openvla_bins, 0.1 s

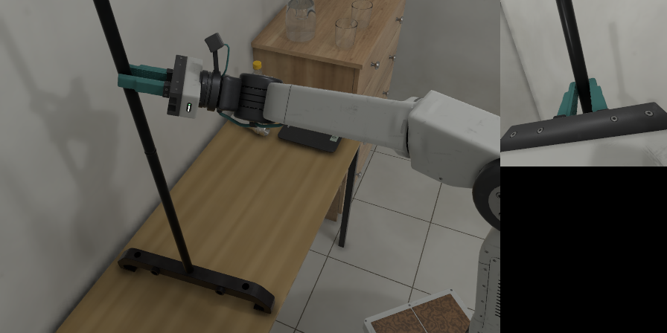R -203 -150 730, -97 -14 -18, -2 -71 70, 21. Camera 1079, -7 -70 -71

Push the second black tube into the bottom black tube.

128 129 129 128 127 129 0
